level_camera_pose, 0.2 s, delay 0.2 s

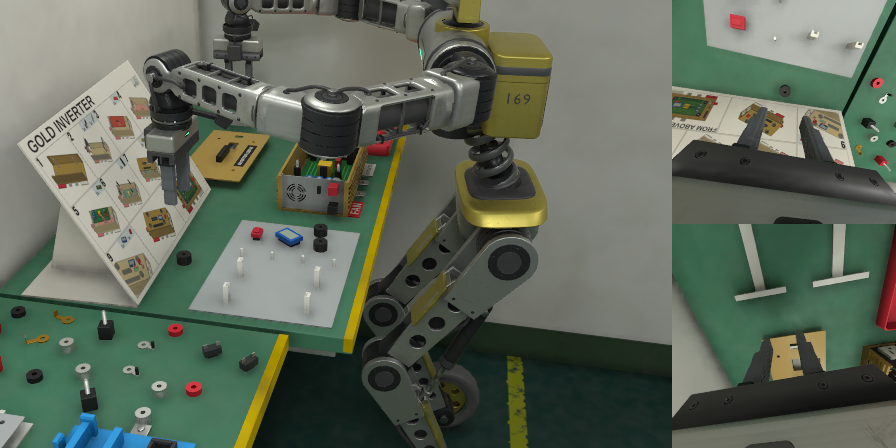R -216 591 1767, 0 100 0, 99 0 -11, 33. L -253 572 1153, -1 100 0, -20 0 -98, 46. Base. Camera 710, 2 48 88, 100 -3 0
R446648692500600500599500489033 L437643538499600500480500402046 B500500500

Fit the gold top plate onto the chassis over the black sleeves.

R443655664500600500599499485033
